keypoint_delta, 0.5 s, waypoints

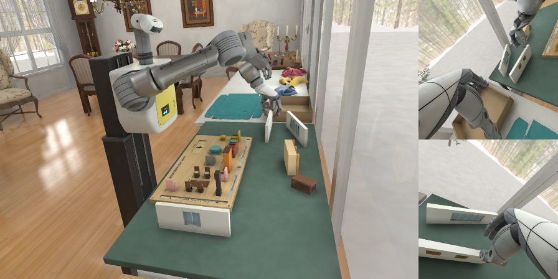R 262 465 1291, 0 100 0, 82 0 -57, 32, tips 15 26 134, 25 75 136, 7 75 135, -11 43 71. L 258 360 1655, 0 100 0, -71 0 70, 104, tips 9 10 133, 25 -112 135, 7 -113 135, -11 -113 131. Base. Camera 596, -3 41 91, 100 8 0

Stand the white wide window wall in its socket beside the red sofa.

R616510511495500467505500529t500500500i500500500m500500500r500500500 L499499499t500500500 B500500500
